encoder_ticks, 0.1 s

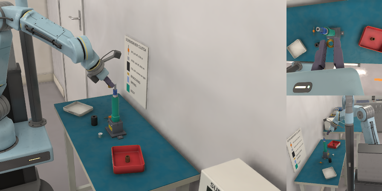R joints -54 12 -9 100 26 60 90, 339 433 244, -10 61 -79, 99 14 -1, 17. Torso joints 319. Base. Camera 1323 72 669, -81 42 -41, 44 90 3
1434,2181,1949,3189,2341,2729,3068,17,319,0,0,2048

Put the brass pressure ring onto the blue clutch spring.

1409,2186,1964,3145,2308,2759,3097,0,319,0,0,2048
